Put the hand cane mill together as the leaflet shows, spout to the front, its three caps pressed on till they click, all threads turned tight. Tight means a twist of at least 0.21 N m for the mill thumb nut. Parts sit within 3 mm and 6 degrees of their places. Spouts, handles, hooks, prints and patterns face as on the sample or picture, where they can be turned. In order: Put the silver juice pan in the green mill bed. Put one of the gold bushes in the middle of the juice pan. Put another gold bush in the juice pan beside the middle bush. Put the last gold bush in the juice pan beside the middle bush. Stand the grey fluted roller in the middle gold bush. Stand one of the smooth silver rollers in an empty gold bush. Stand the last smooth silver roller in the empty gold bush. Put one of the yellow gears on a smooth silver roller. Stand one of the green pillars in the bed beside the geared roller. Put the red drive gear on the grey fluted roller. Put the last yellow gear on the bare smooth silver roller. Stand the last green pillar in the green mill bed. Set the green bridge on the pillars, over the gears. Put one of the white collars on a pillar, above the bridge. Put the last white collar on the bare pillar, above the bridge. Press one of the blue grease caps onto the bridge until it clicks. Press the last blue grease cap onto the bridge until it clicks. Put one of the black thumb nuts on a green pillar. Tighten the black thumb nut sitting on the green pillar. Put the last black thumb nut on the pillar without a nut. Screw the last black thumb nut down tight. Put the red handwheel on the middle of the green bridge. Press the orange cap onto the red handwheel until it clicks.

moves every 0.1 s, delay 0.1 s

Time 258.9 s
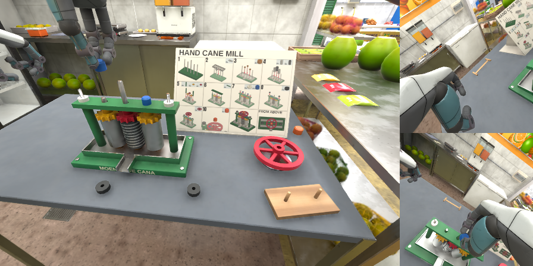C536 R441524348500600499510501599010t521540652i534570654m509571654e551483306 L367548384500600500461500408017t525468634i525416636m509446593e334522254 E508536

R484533524e483517509
R498536530e496530515
R505531525500501501500e502527513
R504523513e503515507
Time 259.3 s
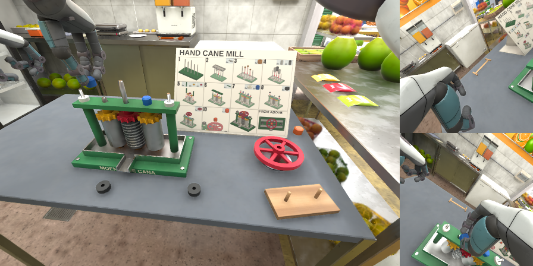C536 R435538358500600499511501599010t521540652i534570654m509571654e546492310 L367548384500600500461500408017t525468634i525416636m509446593e334523254 E507536

R501512504e503507503
R500504500
hold
hold
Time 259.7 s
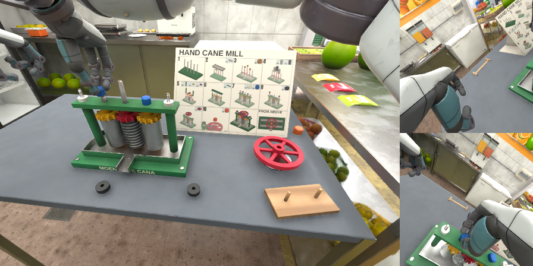C536 R436543360500600499511501599010t521540652i534570654m509571654e547494311 L367548384500600500461500408017t525468634i525416636m509446593e334523254 E507536

hold
hold
hold
hold
R499501501498500499500
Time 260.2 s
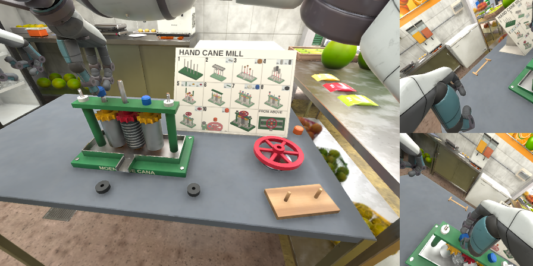C536 R436543360500600500511500599010t522540652i534570654m509571654e547494311 L367548384500600500461500408017t525468634i525416636m509446593e334523254 E507536

R499502502495500498500
R499503503493500497500
R499503503492500497500
R499502502494500498500
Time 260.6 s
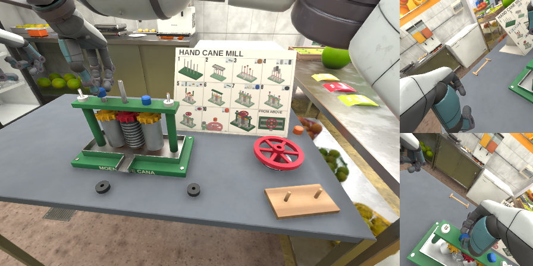C536 R436544360503599490512510599010t522540652i534570654m509571654e543495312 L367548384500600500461500408017t525468634i525416636m509446593e334523254 E507536

R500502502496500499500
R500503501
R500504500
R500505500
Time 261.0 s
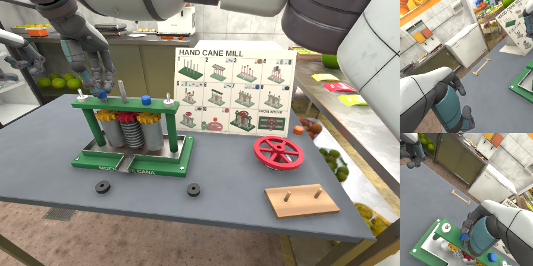C536 R435545361504599486512513598010t522540652i534570654m509571654e542497312 L367548384500600500461500408017t525468634i525416636m509446593e334523254 E508536

R500504500
hold
hold
R500503500
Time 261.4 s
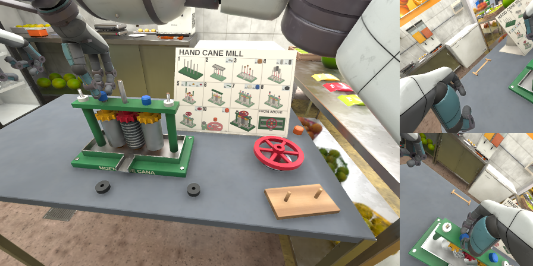C536 R436546361504599487512513598010t522540652i534570654m509571654e542497312 L367548384500600500461500408017t525468634i525416636m509446593e334523254 E507536

R500506500
R500508500
R500509500
R500512500
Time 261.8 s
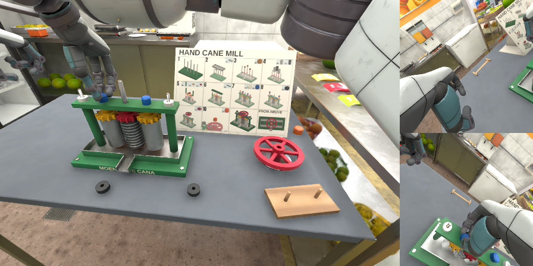C536 R436548361504599487512513599010t522540652i534570654m509571654e542498313 L367548384500600500461500408017t525468634i525416636m509446593e334523254 E507536

R500515500e502503501
R499517500i496483493m499483492
R499519500
hold
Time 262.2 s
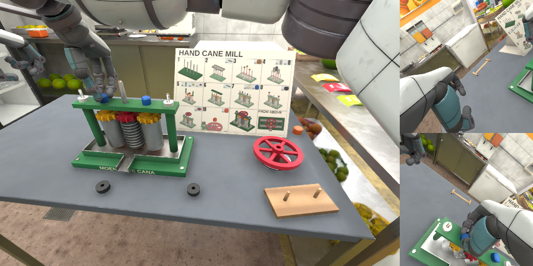C536 R435548362504599487512512599010t522540652i534569654m509571653e542498314 L367547384500600500461500408017t525468634i525416636m509446593e334523255 E508536

R499519500
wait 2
R499510500t502519494i498492497m499491496
R499502500t500499500i500499500m500499500
R499500500i500501500m500501500
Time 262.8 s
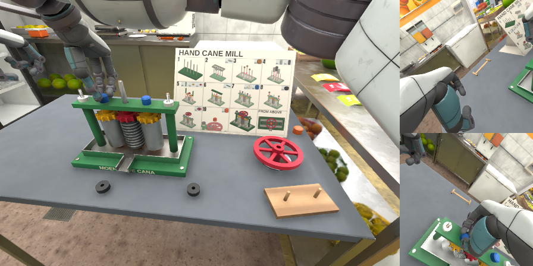C536 R436548361504599487512513598012t521539652i534570654m508571654e542498313 L367548384500600500461500408017t525468634i525416636m509446593e334523254 E508536

hold
Rt501500500i500501500
Ri500501500m500501500
Rt500496500i500505500m500505500
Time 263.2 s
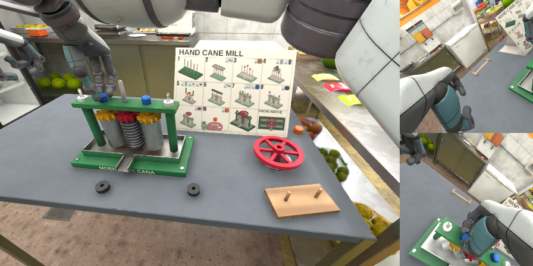C536 R436548361504599487512513598015t522537653i535572654m509574654e542498313 L367547384500600500461500408017t525468634i525416636m509446593e334522254 E508536

Rt500494500i500510500m500509500
Ri500511500m500510500
Rt500499500i499506500m500505500
Ri499501500m500501500
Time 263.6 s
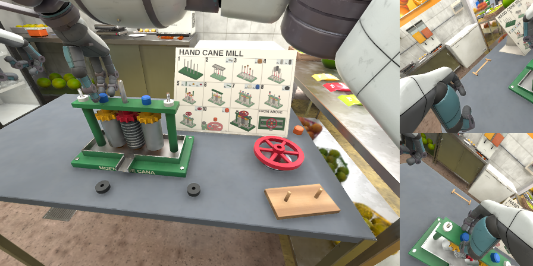C536 R435548361504599487512513598031t521532653i534583654m509583654e542498313 L367548384500600500461500408017t525468634i525416636m509446593e334523254 E507536

Rt500502501
hold
Rt500498500i500502500m500502500
R500494499t500495500i500506501m500506501
